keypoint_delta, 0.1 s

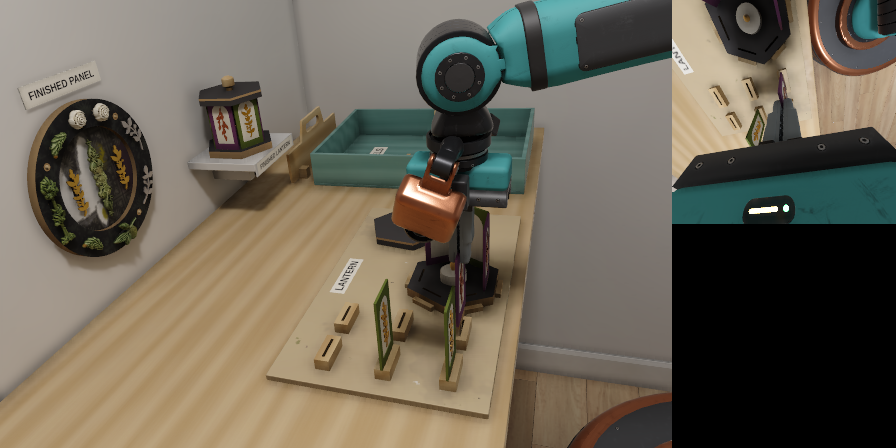R 110 369 601, 0 100 0, 94 0 -35, 2. Camera 512, -5 46 88, 99 11 0

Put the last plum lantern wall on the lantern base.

R497487508507500503495500499
